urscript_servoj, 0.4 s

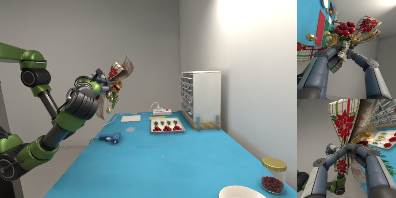R joints 10 33 99 -53 90 -98, 601 -82 325, 27 96 2, 72 -19 -67, 2, tips 0 -9 143, 12 10 145, -12 11 145. L joints -7 17 123 93 -40 132, 578 -27 315, 43 -90 -5, 10 -1 99, 0, tips 0 6 143, 12 -11 147, -12 -11 147. Torso joints 425. Camera 808 -790 364, -3 99 -17, 100 2 -6
servoj([0.1734, 0.5759, 1.7312, -0.9330, 1.5690, -1.7071]) # right
rq_move(250) # right
set_thumb([0.000, -0.009, 0.143]) # right
set_index([0.012, 0.010, 0.145]) # right
set_middle([-0.012, 0.011, 0.145]) # right
servoj([-0.1157, 0.2975, 2.1441, 1.6181, -0.7041, 2.3114]) # left
rq_move(255) # left
set_thumb([0.000, 0.006, 0.143]) # left
set_index([0.012, -0.011, 0.147]) # left
set_middle([-0.012, -0.011, 0.147]) # left
set_torso([0.425])

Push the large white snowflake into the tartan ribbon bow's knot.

servoj([0.1705, 0.5762, 1.7315, -0.9363, 1.5679, -1.7070]) # right
rq_move(255) # right
set_thumb([0.000, -0.006, 0.142]) # right
set_index([0.012, 0.006, 0.144]) # right
set_middle([-0.012, 0.007, 0.144]) # right
servoj([-0.1183, 0.2996, 2.1424, 1.6189, -0.7061, 2.3110]) # left
set_thumb([0.000, -0.022, 0.124]) # left
set_index([0.012, 0.016, 0.132]) # left
set_middle([-0.012, 0.016, 0.132]) # left
